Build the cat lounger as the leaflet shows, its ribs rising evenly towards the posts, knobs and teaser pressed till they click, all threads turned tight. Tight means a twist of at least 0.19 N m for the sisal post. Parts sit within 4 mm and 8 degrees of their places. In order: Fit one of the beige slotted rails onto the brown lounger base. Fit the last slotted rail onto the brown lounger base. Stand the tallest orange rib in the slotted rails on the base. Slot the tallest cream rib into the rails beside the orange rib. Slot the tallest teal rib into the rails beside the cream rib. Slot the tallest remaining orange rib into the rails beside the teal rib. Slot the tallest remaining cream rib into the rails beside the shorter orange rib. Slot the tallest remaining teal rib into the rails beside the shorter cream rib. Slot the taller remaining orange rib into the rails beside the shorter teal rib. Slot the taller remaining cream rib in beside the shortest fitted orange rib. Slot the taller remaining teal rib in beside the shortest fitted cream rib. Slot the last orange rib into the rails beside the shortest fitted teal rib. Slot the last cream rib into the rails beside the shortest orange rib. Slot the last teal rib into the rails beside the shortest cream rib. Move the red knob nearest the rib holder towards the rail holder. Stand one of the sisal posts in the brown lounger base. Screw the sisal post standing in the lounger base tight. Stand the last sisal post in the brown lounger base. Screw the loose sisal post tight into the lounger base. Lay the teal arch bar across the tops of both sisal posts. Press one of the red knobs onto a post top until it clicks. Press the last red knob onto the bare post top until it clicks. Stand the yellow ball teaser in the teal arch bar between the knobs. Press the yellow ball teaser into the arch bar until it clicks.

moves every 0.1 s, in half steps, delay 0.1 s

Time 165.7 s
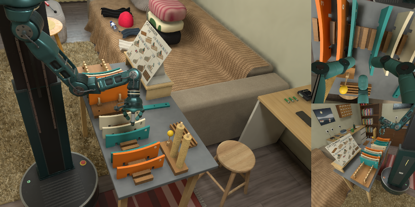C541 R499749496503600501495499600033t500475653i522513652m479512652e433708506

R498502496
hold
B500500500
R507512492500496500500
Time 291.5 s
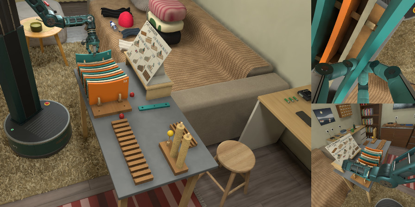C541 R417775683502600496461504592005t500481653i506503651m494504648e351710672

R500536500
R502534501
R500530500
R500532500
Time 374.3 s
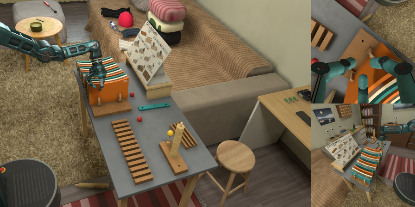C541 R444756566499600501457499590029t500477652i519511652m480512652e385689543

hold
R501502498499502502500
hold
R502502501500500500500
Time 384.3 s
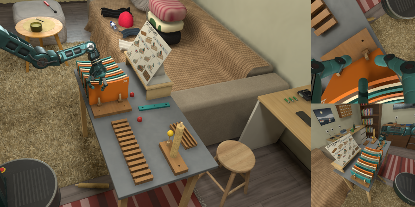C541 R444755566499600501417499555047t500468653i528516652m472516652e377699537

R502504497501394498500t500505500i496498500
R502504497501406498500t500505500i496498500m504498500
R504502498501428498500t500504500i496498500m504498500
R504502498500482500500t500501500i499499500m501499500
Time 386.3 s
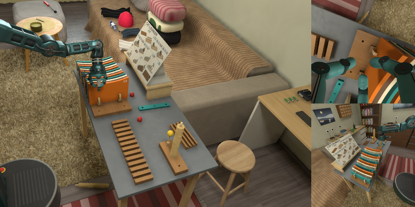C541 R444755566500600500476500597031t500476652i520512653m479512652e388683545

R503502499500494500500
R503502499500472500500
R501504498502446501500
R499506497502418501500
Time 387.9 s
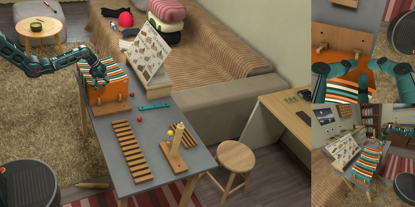C541 R444756566499600501400499500021t500480650i515509650m484509650e372705530

R503502499498610499500t500497502
R503502499497610501500
R503500499497608501500
R503500499499594502500
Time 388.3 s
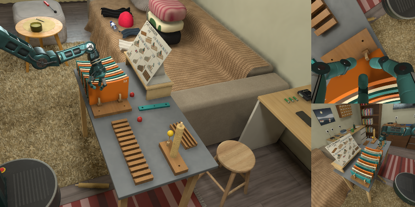C541 R444756566499600501429499570028t500477652i520511653m481511652e379696539

R503500499499576502500
R502502497499544502500
R502502497500518500500
hold
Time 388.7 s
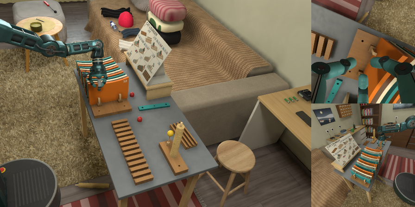C541 R444755566499600500475499597029t500477652i520512653m480511652e389683545

hold
R500502500500498500500t500497500i502501500m498501500
R502504501500496500500t500492500i507504500m493504500
Rt500491500i508504500m492505500
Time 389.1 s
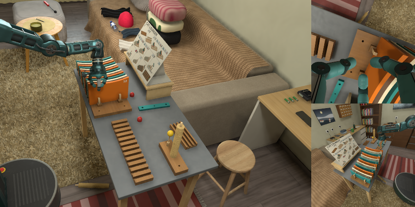C541 R444755566500600501476499597030t500476652i521512653m480512652e389683545

R503502499500494500500t500494500
R503502499500474500500
R501502498500446500500
R499504497502418501500
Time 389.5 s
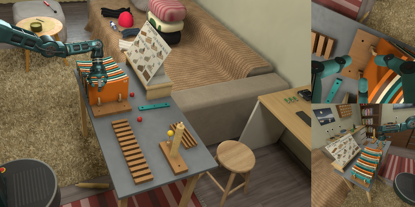C541 R444755566499600500468499595047t500468653i528516653m472516653e387685544

R501504498500400500500
R502504497501392498500
R502502497501392498500t500503500i497498500m503499500
R500502496503392499500t500505500i495497500m504497500
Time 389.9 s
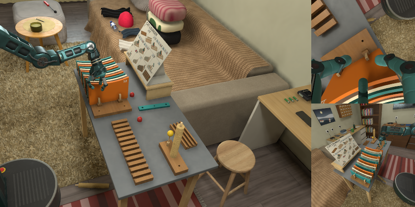C541 R444755566499600500417499555048t500468653i528516653m472516653e377699537

R502502497503392499500t500505500i495497500
R502504497501406498500t500505500i495497500m505497500
R504504498501430498500t500505500i496498500m505497500
R501504498500484500500t500504499i495497498m505497498
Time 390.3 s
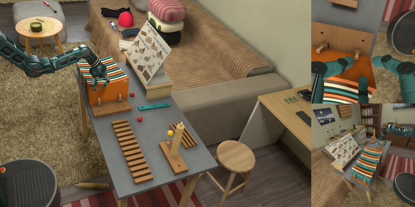C541 R444755566499600500401499485037t500473652i523513653m476514653e372706529

R501502498500538500500t500509497i487493495m512493495
R500502500500580500500t500500501i499500500m501500500
R503502499500600500500t500498501
R503502499499608502500i506503502
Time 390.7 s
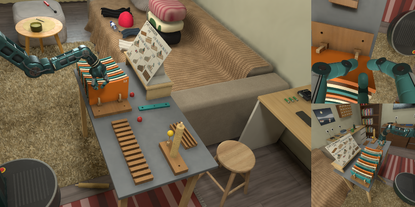C541 R444755566499600500400499500019t500481651i514508650m485509650e372705530

R503502499499610502500
R503502499497610501500
R503502499497608501500
R503502499497594501500
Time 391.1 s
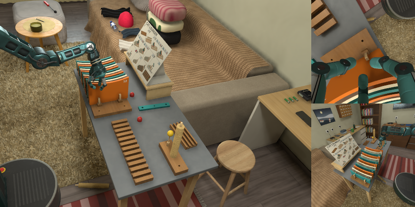C541 R444756566499600501429499570029t500477652i520511652m481511652e379696539

R503502499500576500500
R501500498500544500500
R502500497500518500500
hold
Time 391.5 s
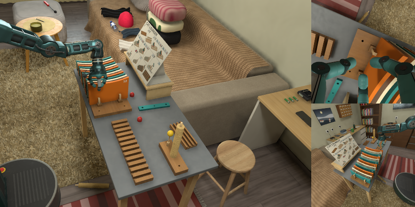C541 R444755566500600501475499597029t500477652i520512652m481511652e388684545

hold
R502504501500498500500t500497500i503502500m497502500
R502504501500496500500t500491500i508504500m492505500
hold
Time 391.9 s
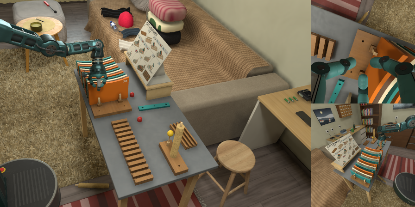C541 R444755566500600500476500597030t500476652i521512652m480512652e388683545

R501502498500494500500
R502502497500474500500
R501504498502446501500
R501504498502418501500
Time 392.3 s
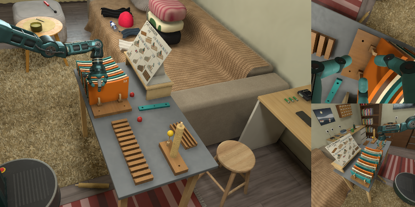C541 R444755566500600500468500595047t500468652i527516652m473516652e387686544

R501504498500400500500
R501504498501392498500
R502502497501392498500t500502500i498499500m502499500
R502502497501392498500t500505500i496498500m504498500
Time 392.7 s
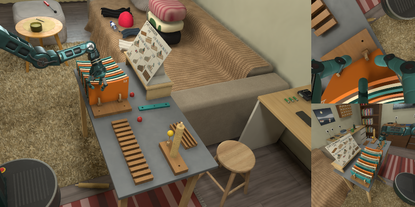C541 R444756566499600500417499555047t500468652i528516652m472516652e377699537

R502504497501394498500
R502504497503406499500t500505500i496498500m504498500
R502502497503428499500t500505500i496498500m504498500
R502502497500482500500i496498500m504498500
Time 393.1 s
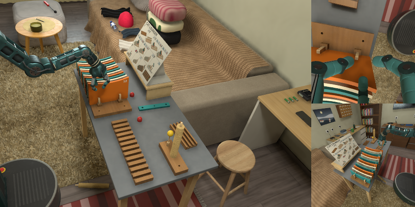C541 R444755566499600500401499485038t500473652i524514652m476514652e372706529

R501504498500538500500t500505498i493496497m507496497
R500504500499580502500t500501500i499499500m501499500
R502502501499602502500t500499501
R503502499498610499500t500498501
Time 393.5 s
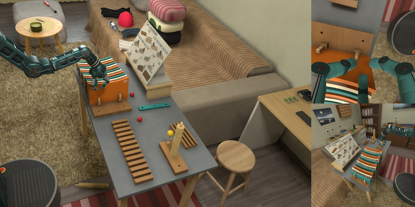C541 R444756566499600501400499500026t500479651i518511651m482511651e372705530

R503502499498610499500
R503502499499610502500
R504500500499608502500
R503500499497594501500
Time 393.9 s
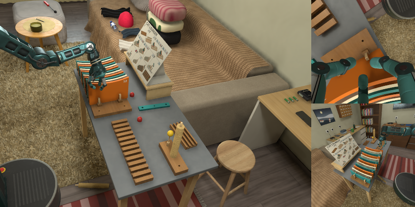C541 R444756566499600501429499570030t500477652i520512652m480512652e379696538

R503500499497576501500
R501502498500544500500
hold
hold
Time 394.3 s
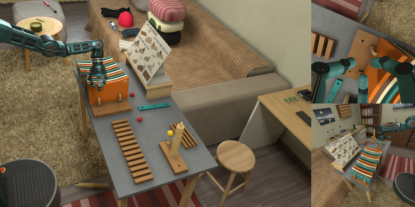C541 R444755566500600501475499597030t500477652i520512652m480512652e388683545

hold
Rt500494500i505503500m495503500
R503504499499498502500t500491500i508505500m492505500
hold
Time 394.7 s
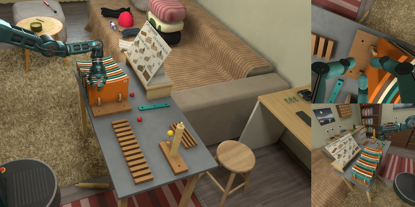C541 R444755566500600501476499597032t500475652i521512652m479512652e388683545

R503502499500494500500
R501502498500472500500
R501502498500446500500
R501504498503420499500
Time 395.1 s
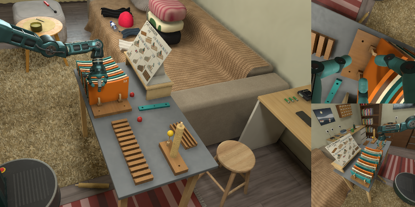C541 R444755566499600500468500595048t500468652i528516652m472516652e387685544

R501504498503402499500
R499504497501392498500
R502502497501390498500t500503500i498499500m502499500
R502504497501390498500t500505500i496498500m504498500
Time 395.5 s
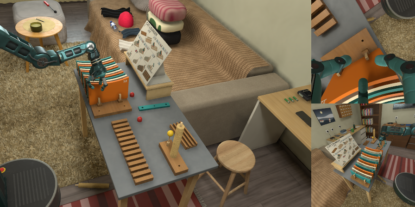C541 R444755566499600501417499556048t500468652i528516652m472516652e377699537

R502502497501394498500t500505500
R502502497501406498500t500505500i496498500m504498500
R504502498501430498500t500505500i496498500m504498500
R502504497500484500500t500503500i496498500
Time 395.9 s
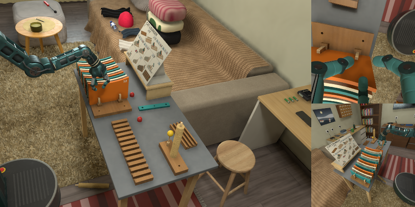C541 R444755566499600500401499485038t500473652i524514652m476514652e372706529

R501504498501538503500t500502499i497498499m502499499
R500504500501580503500t500508497i490495496m509495496
R502502501500600500500t500501500i499499500m501499500
R503502499498608499500t500504499i495497498m505497498
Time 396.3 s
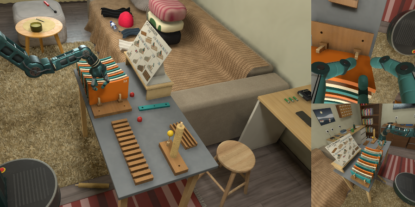C541 R444755566498600501400498500027t500479651i519511651m480511651e372705530

R503502499497610501500t500496502i504502502m497502502
R503502499497610501500
R503502499497608501500
R503502499500594500500
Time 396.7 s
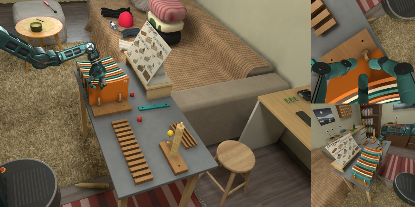C541 R444756566499600501429499570027t500478652i519511652m481511651e379696539

R503500499500576500500
R502500497499544502500
hold
hold
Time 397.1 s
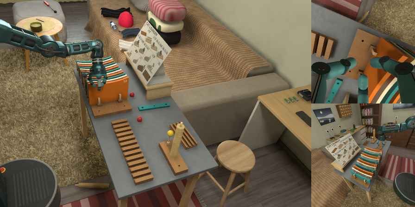C541 R444755566500600501475499597029t500477653i520512652m480512652e388683545

R502504501500500500500
R502504501
hold
Rt500497500i503502501m497501501
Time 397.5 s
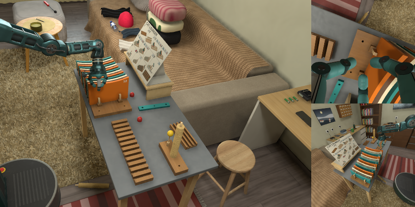C541 R444755566499600500476500597029t500477653i520512652m480512652e389682545

Rt500491500i507504501m493504501
R502502497500498500500t500491500i507504500m493504500
hold
R501502498500494500500
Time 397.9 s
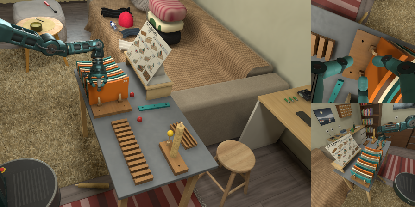C541 R444755566499600500475500597042t500470653i525515653m475515653e389683545

R503502499500472500500
R503504499502446501500
R501504498502418501500
R501504498501400498500
